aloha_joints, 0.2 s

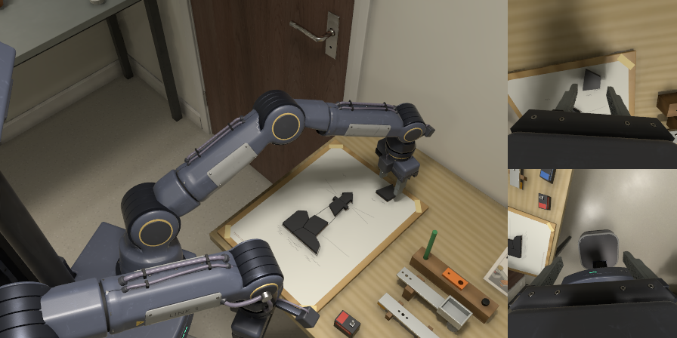R joints -58 31 -18 87 -6 76 43, 374 47 274, 0 0 -100, 0 -100 0, 110. L joints 42 52 5 45 -20 72 15, 504 608 59, -1 0 -100, 76 -65 0, 52. Torso joints 509. Base. Camera 542 -274 1194, -27 55 -79, 93 38 -5
[0.725, 0.908, 0.082, 0.778, -0.355, 1.252, 0.256, 0.47, -1.018, 0.539, -0.322, 1.527, -0.101, 1.334, 0.754, 1.00, 0.509, 0.000, 0.000, 0.000]

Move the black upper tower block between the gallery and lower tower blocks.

[0.731, 0.925, 0.079, 0.793, -0.355, 1.218, 0.260, 0.47, -1.018, 0.540, -0.322, 1.526, -0.100, 1.335, 0.754, 1.00, 0.509, 0.000, 0.000, -0.001]
